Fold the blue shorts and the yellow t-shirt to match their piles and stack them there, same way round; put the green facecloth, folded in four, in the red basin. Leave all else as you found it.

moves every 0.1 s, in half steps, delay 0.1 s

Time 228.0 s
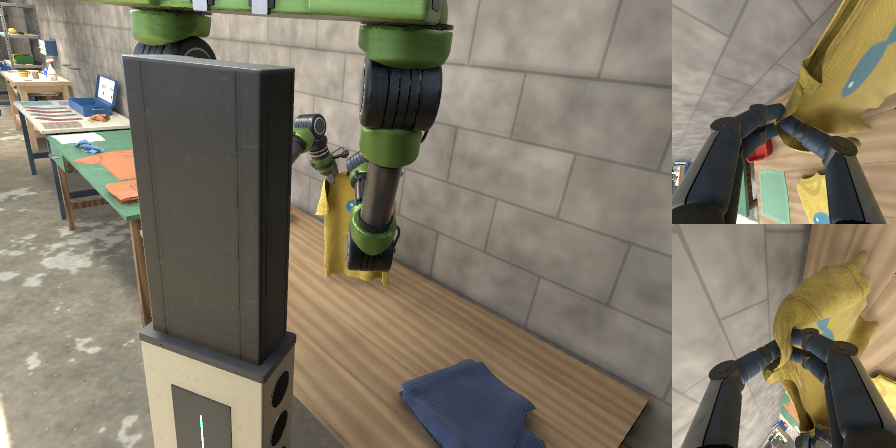C523 R547607595525571565455568443000t500494641i512507644m488507644e525605465 L506606610530558576520574436000t500504641i512493644m488493645e446599512

hold
hold
hold
hold
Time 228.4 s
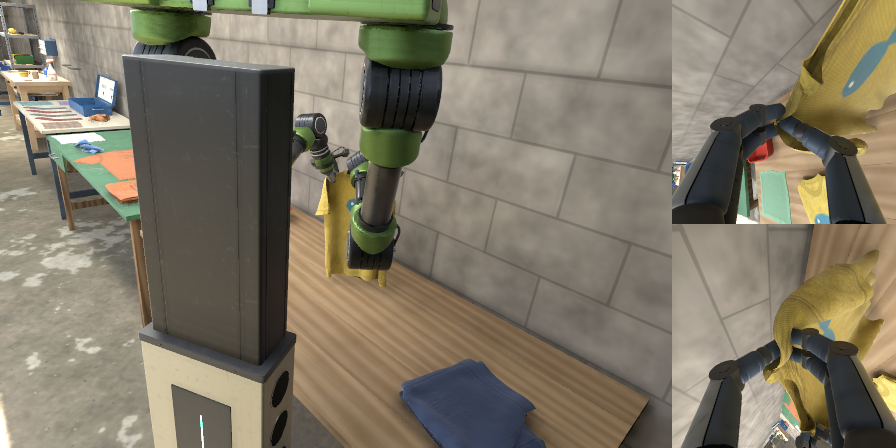C523 R547606595525571566455569443000t500494641i512507644m488507644e525605466 L506606611530557576520574436000t500504641i512493644m488493645e446599512

hold
hold
hold
hold
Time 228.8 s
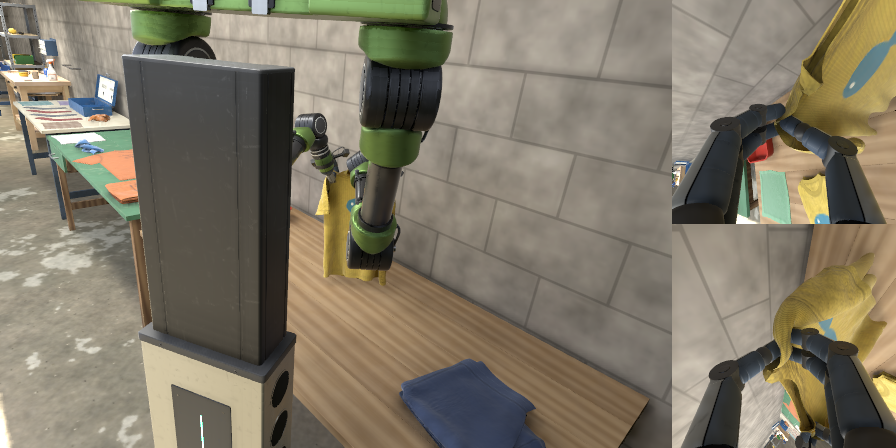C523 R547606596525571566455569443000t500494641i512507644m488507644e525605466 L506606611530557576520574436000t500504641i512493644m488493645e446599512

hold
hold
hold
hold
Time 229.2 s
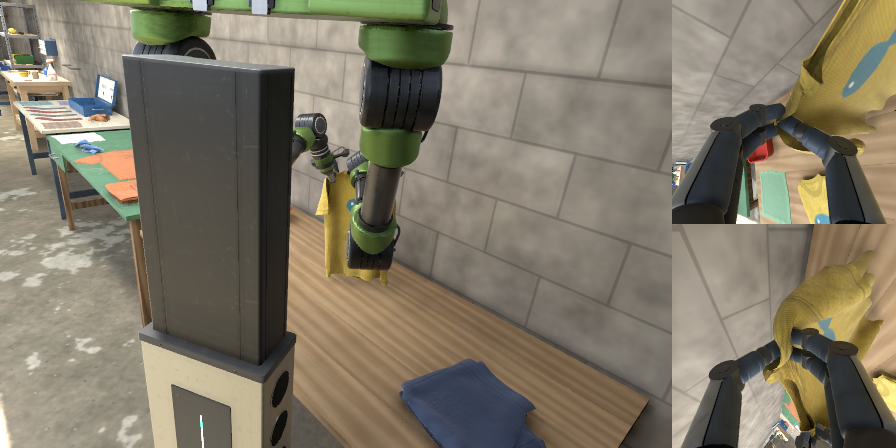C523 R547606595525571566455569443000t500494641i512507644m488507644e525605466 L506606611530557576520574436000t500504641i512493644m488493645e446599512

hold
hold
hold
hold
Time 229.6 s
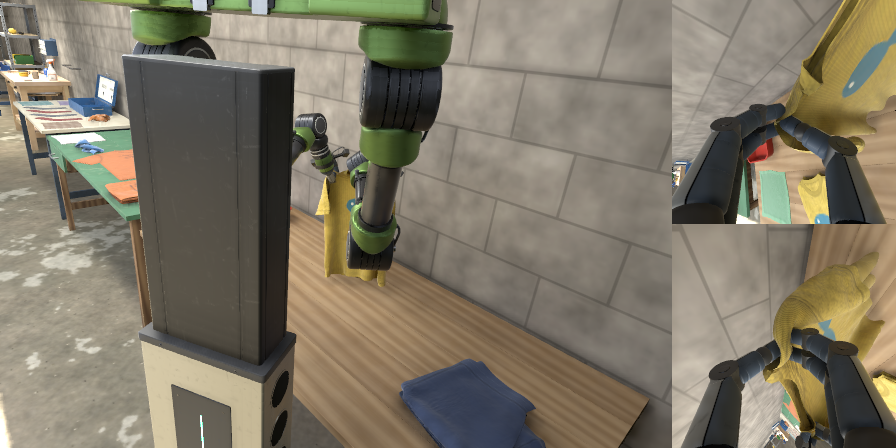C523 R547606595525571566455569443000t500494641i512507644m488507644e525605466 L506606611530557576520574436000t500504641i512493644m488493645e446599512

hold
hold
hold
hold
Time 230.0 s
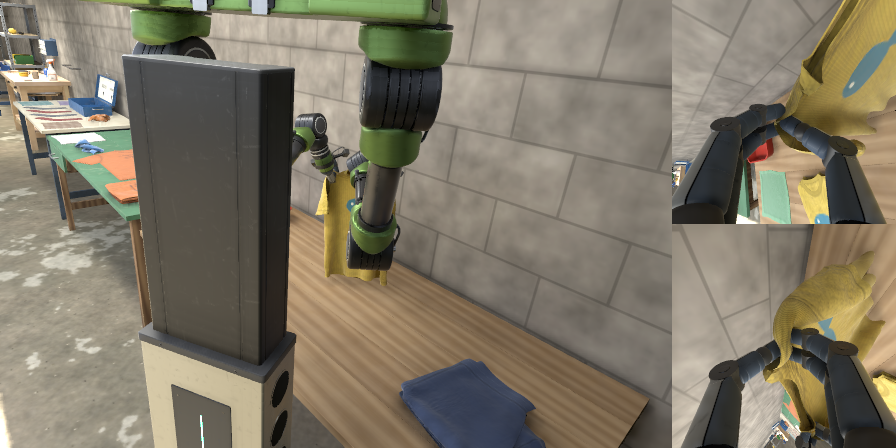C523 R547606595525571566455569443000t500494641i512507644m488507644e525605466 L506606611530557576520574436000t500504641i512493644m488493645e446599512

hold
hold
hold
hold
hold
